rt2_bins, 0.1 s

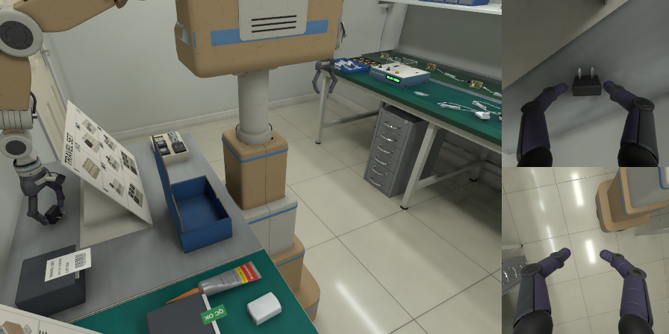R 295 -521 960, -33 12 -94, 25 97 4, 46, tips 0 -31 146, 0 31 146. L 11 656 880, 0 0 -100, -87 49 0, 57, tips 0 37 146, 0 -36 146. Base. Camera -838 402 1480, 75 -35 -56, -43 -90 -1

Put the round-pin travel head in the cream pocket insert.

0 128 128 128 128 128 128 163 128 128 128 128 128 128 128 128 128 128 128 128 151 128 124 128 128 132 128 128 128 128
